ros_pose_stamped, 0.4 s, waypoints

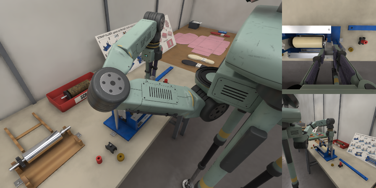R 518 -70 981, 0 0 -100, -1 -100 0, 24. Base. Camera 195 463 1385, 44 -62 -65, -81 -59 3
pose: {position: {x: 0.5178, y: -0.0696, z: 0.9812}, orientation: {x: -1.000, y: 0.004, z: 0.000, w: 0.001}}
gripper: {position: 0.0235}
base: {forward: 0.0000, left: 0.0000, turn_left: 0.000}

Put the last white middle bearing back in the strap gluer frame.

pose: {position: {x: 0.5170, y: -0.0694, z: 0.9501}, orientation: {x: -1.000, y: 0.004, z: 0.000, w: 0.002}}
gripper: {position: 0.0157}
base: {forward: 0.0000, left: 0.0001, turn_left: 0.000}
